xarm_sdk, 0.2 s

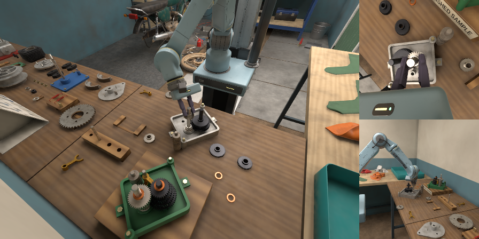R 621 73 123, 35 54 -76, 83 -55 0, 21. Base. Camera 1006 273 538, -60 -35 -72, -48 88 -3
arm.set_servo_cartesian([621.3, 73.3, 122.5, -179.9, -40.1, 56.5])
arm.set_gripper_position(249)
base.move(0.0, 0.0, 0.0)

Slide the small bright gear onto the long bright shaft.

arm.set_servo_cartesian([621.3, 73.3, 93.5, -180.0, -40.2, 56.6])
arm.set_gripper_position(0)
base.move(-0.1, 0.0, 0.0)
